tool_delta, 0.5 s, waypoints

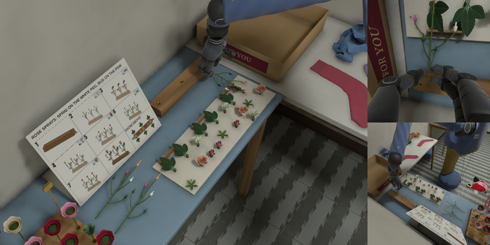R 111 1101 1158, -1 97 23, -60 18 -78, 18, tips 0 -21 176, 15 19 178, -15 19 178. Base. Camera 1183, 0 78 62, 100 0 0

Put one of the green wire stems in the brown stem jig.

R500499532499498500501t500499500m500500500
